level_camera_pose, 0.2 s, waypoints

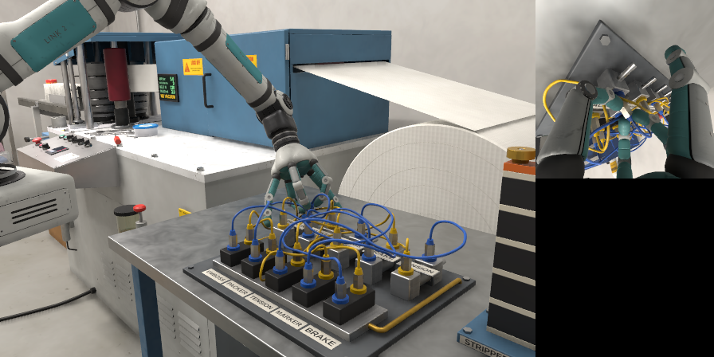R 79 316 920, 27 80 -54, 36 -60 -71, 20, tips 0 -17 132, 89 -29 146, 11 15 133, -11 15 133, -89 -29 145. Base. Camera 1189, -1 26 97, 100 3 0
R520579480527580446536440429020t500500500i500500500m500500500r500500500l500500500 B500500500

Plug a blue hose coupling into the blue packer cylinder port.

R519580480527580446536440429006t500504497m496496497r504495497
